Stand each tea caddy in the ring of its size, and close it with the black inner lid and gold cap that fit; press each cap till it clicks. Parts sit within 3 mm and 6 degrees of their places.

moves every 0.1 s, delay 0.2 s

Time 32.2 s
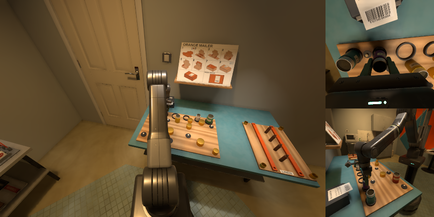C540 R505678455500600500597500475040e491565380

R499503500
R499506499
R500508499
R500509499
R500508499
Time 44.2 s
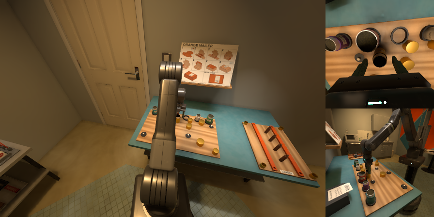C540 R531679433500600500597500475070e506555374

hold
R499500499
hold
hold
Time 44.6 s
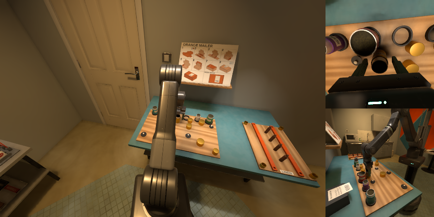C540 R531683433500600500597500475070e507556375

R500499499500500500460
R500499499500500500460
R500499499500500500460
hold
R499499499500500500460
R499499499500500500490
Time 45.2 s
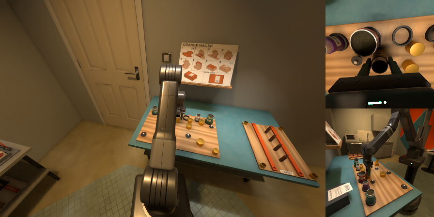C540 R531683433500600500597500475044e507556375

R500498499500500500490
R500490499500500500490
R500480500
R502467500
R505459501
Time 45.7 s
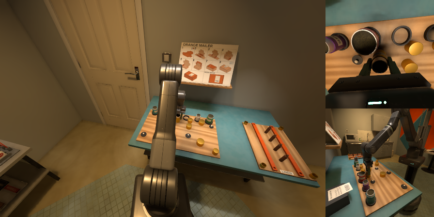C540 R531677433500600500597500475044e506554373

R511461505
R518472508
R526492512
R531511514
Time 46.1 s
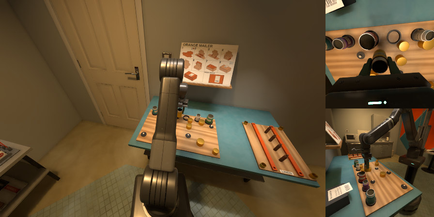C540 R536664435500600500597500475044e508548368

R532525514
R529529513
R520525509
R511518505
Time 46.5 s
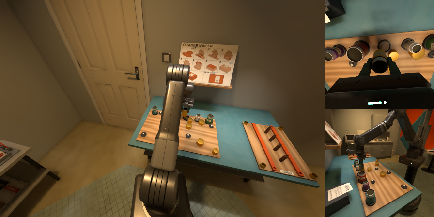C540 R551674442499600499597500475044e516559374

R504509501
hold
hold
hold
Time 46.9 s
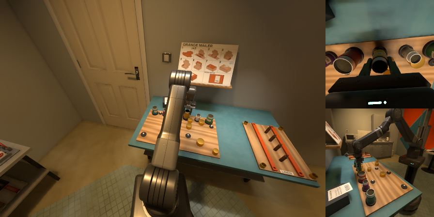C540 R553678443500600500597500475044e518564377

R499501500
R499504500
R499507499
R500508499
R500507499
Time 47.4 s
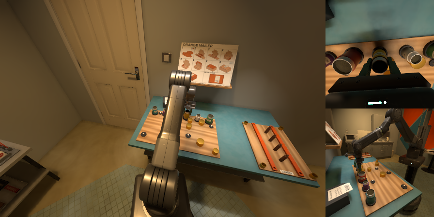C540 R553680443500600499597500475044e518565377

R499506500
R499503499
hold
hold
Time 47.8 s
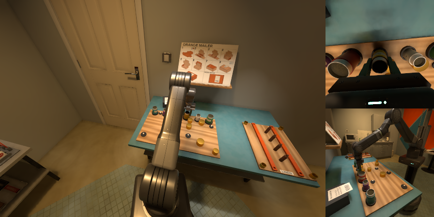C540 R553683443500600499597500475044e519567378

hold
R499499499500500500514
hold
hold
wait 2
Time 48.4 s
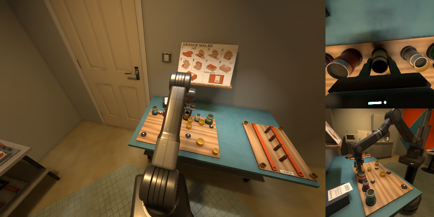C540 R553683443500600499597500475058e519567378

hold
R500498500
R499490499
R498480497
R495467492
R490461485
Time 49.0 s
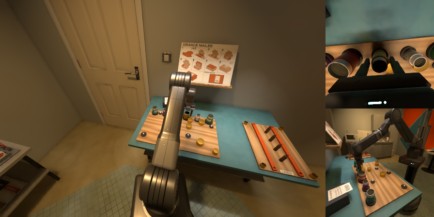C540 R552679442500600499597500475058e518564377

R482471473
R475487463500500500500
R471500458
R470506457
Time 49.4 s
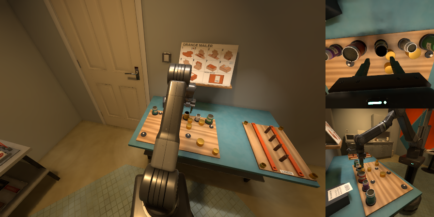C540 R547668434500600500597500475058e513549368

R470509457
R471510456
R471510456
R471510456
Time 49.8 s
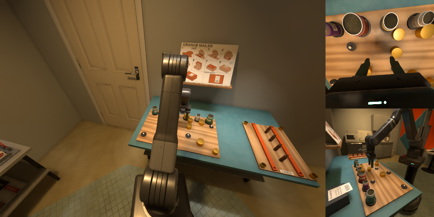C540 R532671414500600500597500475058e507540361

R471510456
R471511457
R472514458
R474515461
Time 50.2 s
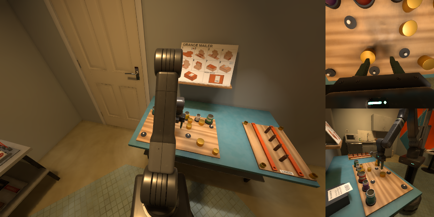C540 R519676395500600500597500475058e500535357

R481515471
R488514482
R495508491
hold
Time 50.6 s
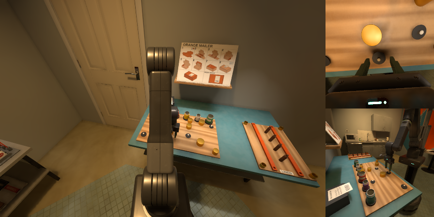C540 R511682383500600500597500475058e495536359

R500500499
hold
hold
hold
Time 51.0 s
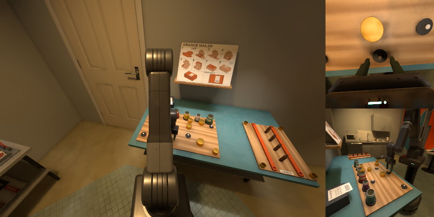C540 R511684382500600500597500475058e494537359

R500506499500500500472
R500513499
R500514500
R500511499
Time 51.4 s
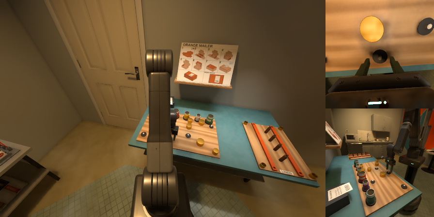C540 R511688382500600499597500475058e494539362

hold
R500501499
hold
hold
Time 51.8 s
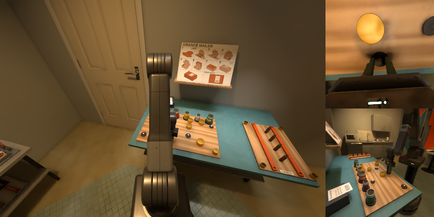C540 R511690382500600500597500475030e494542364

hold
hold
R500499499500500500469
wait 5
R500494500
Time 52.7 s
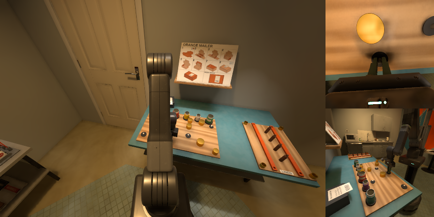C540 R511690382500600499597500475010e494542364

R501485501
R502474508
R505465520
R508465532
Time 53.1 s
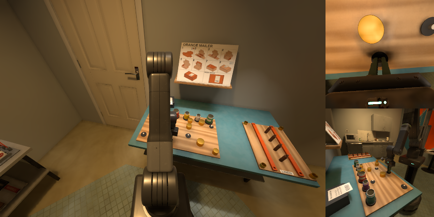C540 R511685383500600499597500475010e495537359

R511472541
R512479547
R512484550
R513488550
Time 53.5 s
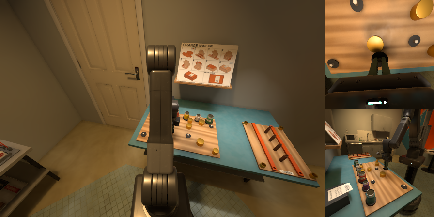C540 R515672398500600499597500475010e497534356

R514491550
R513493551
R513494551
R513495550
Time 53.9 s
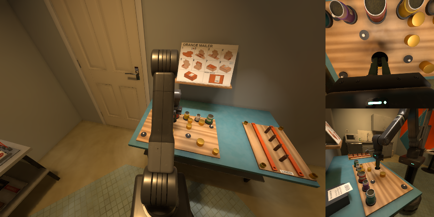C540 R522667423500600499597500475010e500541363

R513496550
R511500543
R507504530
R504505516
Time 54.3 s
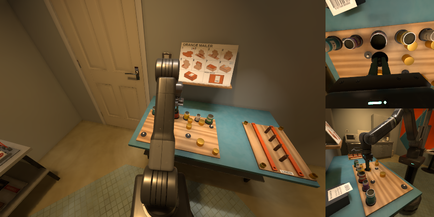C540 R527666444500600499597500475010e503553373

R502502506
hold
hold
hold
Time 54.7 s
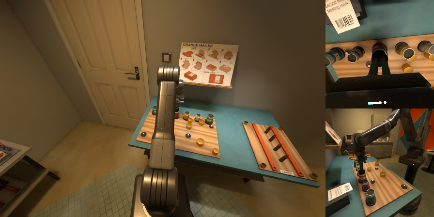C540 R529667449500600499597500475010e504557376

R499502499
R499505499
R499507499
R499506499
R500505499
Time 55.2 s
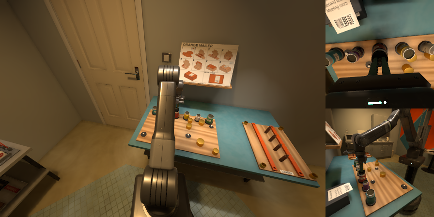C540 R529669449500600499597500475010e504558376

R500505499
hold
hold
hold
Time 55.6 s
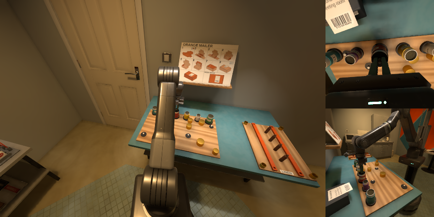C540 R529671449500600499597500475010e504560377

hold
R499500499500500500520
hold
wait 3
R500499499
